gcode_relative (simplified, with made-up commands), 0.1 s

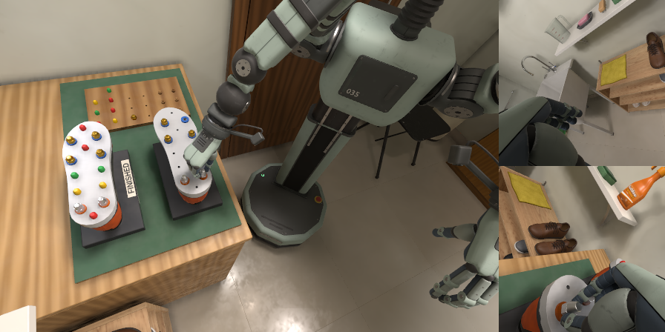R 479 -307 195, 0 -1 -100, 94 -34 0, 5, tips 13 26 104, 13 50 105, 6 38 52, -8 36 47. L 546 136 379, 0 0 -100, -100 0 0, 81, tips 13 10 103, 18 -89 104, 3 -89 105, -11 -90 102. Base. Camera 750 -158 737, -53 -8 -84, -38 91 15

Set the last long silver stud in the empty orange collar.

T1 G91 G1 X-0.5 Y0.1 Z-1.4 A0.0 B0.0 C0.0 S0.0
T1 M100 (thumb) 0.0 1.0 0.0
T1 M100 (index) 0.1 -1.2 0.9
T2 G91 G1 X0.2 Y-0.3 Z-0.1
